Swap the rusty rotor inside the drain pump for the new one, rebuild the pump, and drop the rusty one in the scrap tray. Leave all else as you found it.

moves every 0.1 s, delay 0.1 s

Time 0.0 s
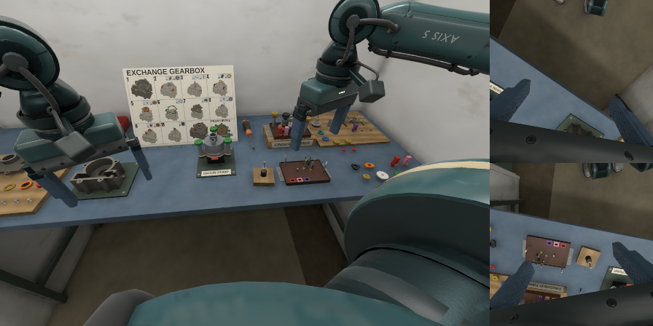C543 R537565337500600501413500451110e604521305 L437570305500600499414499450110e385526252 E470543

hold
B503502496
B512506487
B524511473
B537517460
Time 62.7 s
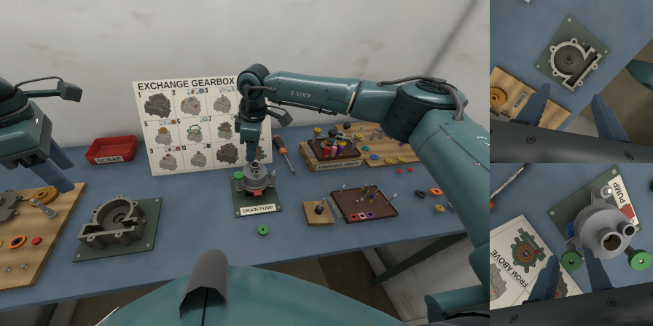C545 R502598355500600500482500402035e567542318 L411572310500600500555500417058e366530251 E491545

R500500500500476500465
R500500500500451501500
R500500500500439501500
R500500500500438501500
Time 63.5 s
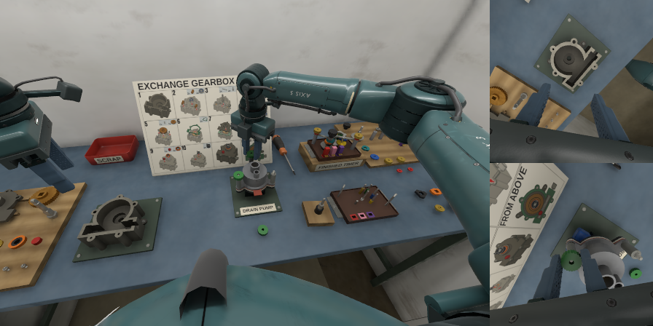C545 R502598355500600500586499448027e567542318 L411572310500600500555500417058e366530251 E491545

R500500500500438501500
R500500500500438501500e501496500
R500500500500438502500
R500500500500438502500
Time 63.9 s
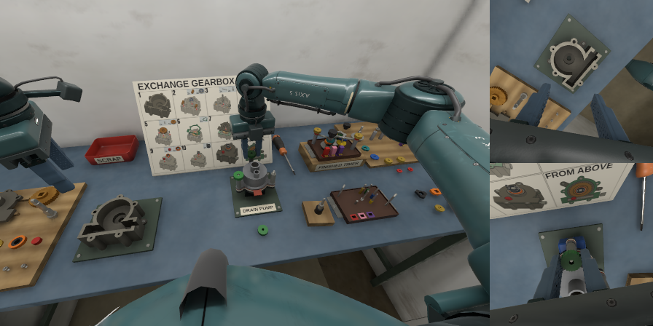C545 R502598356501600500594499534027e567541318 L411572310500600500555500417058e366530251 E491545

R500500500500438502500
R500500500499439501500
R501500500499439501500
R501500500499438501500
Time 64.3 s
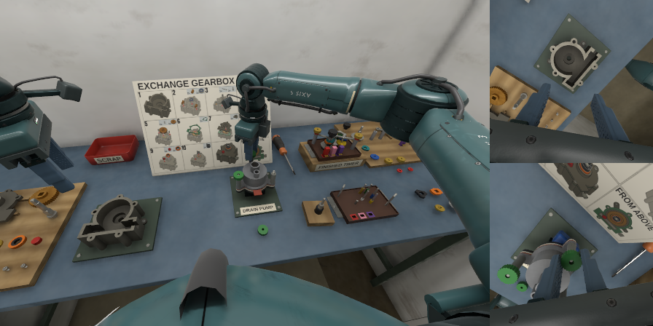C545 R502598356501600501534499594027e567541318 L411572310500600500555500417058e366530251 E491545

R501500500499438501500
R501500500499438500500
R500500500500438500500
R500500501500438500500
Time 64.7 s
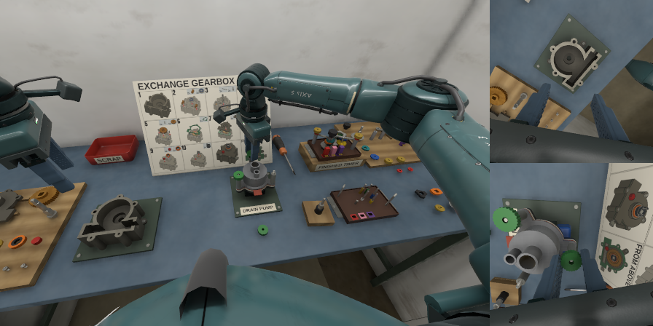C545 R502598355500600501449499586027e568542318 L411572310500600500555500417058e366530251 E491545

R500501501500438500500
R500501501500438501500
R500501501500438501500
R500501501500438501500
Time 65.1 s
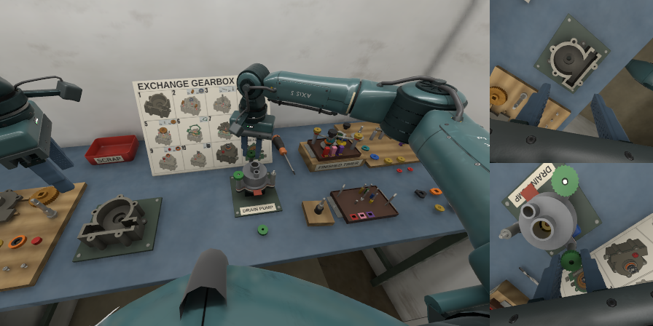C545 R502598355500600500401500515027e567542318 L411572310500600500555500417058e366530251 E491545

R500501501500438501500
R500501501500443501500e501496500
R500501501500463501500
R500501501500485501500
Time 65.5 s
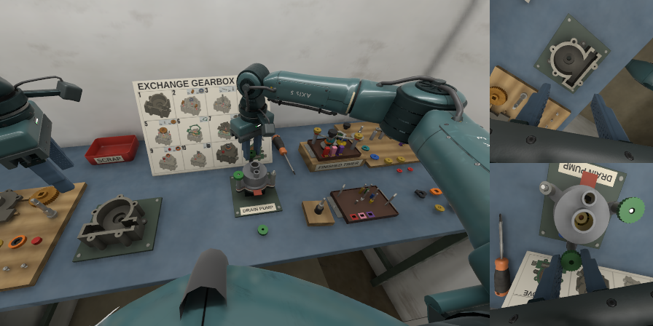C545 R502598355500600500424501435027e567541318 L411572310500600500555500417058e366530251 E491545

hold
hold
R500501501499525500510
R500501501500550500508
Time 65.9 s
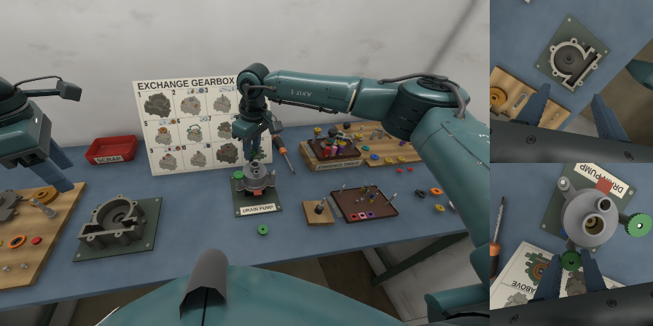C545 R502598355500600500434501425027e567541318 L411572310500600500555500417058e366530251 E491545

R500501500500562500500
R500500499500562500500
R500500500500561500500
R500500500500562500500
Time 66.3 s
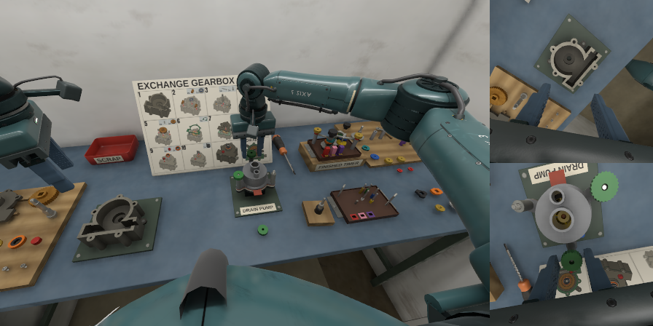C545 R502598355500600500400500493035e567541318 L411572310500600500555500417058e366530251 E491545

R500500500500562500500
R500500500500562500500
R500500500500562499500
R499500500500562499500
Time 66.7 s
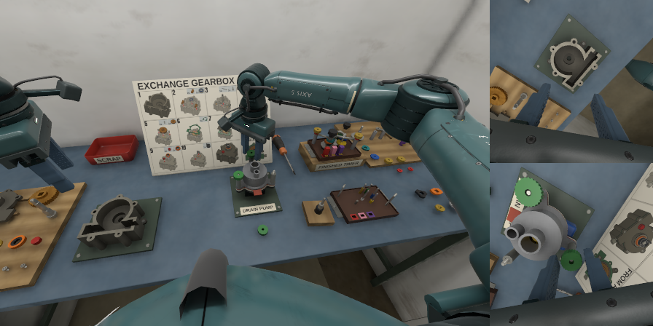C545 R502598355500600500431500573035e568541318 L411572310500600500555500417058e366530251 E491545

R499499500500562500500
R500500500500562500500
R501500500500562500500
R500500500500562499500
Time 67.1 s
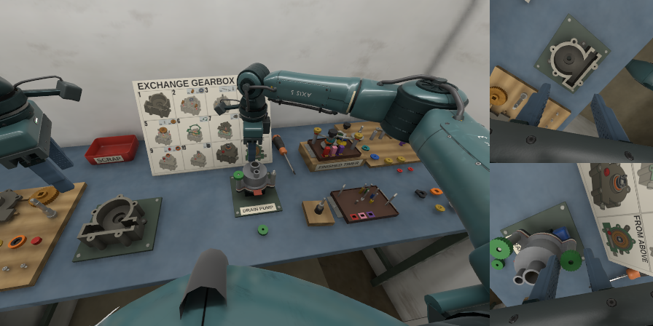C545 R502598356500600500512500599035e567541318 L411572310500600500555500417058e366530251 E491545

R500500500500562499500
R499500500500561500500
R500500500500562500500
R500500500500562499500e500496500
